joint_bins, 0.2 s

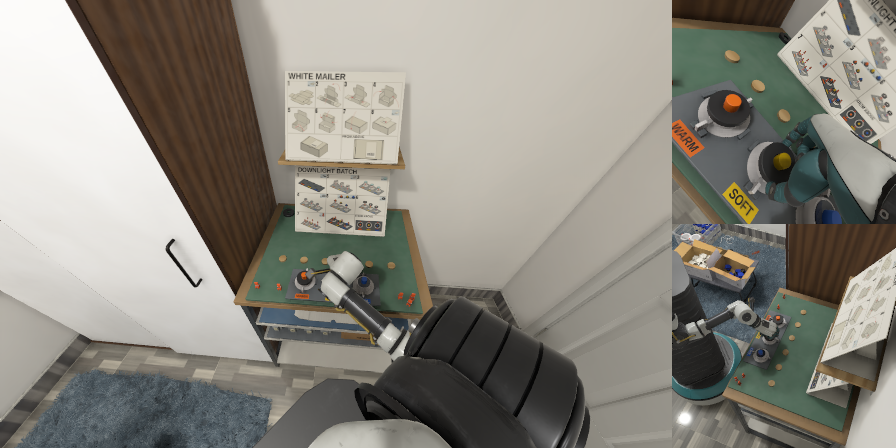R joints -7 20 104 -2 -66 39, 407 -381 55, 0 1 -100, 86 -51 0, 36, tips 15 12 124, 15 80 125, 6 45 63, -10 41 57, -22 41 51. Torso joints 444. Base. Head -43 42. Camera 51 -62 754, 54 -50 -67, -68 -73 0

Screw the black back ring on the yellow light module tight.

148 105 108 80 92 192 55 128 128 128 128 128 128 128 128 128 128 128 128 128 128 128 128 128 128 128 128 128
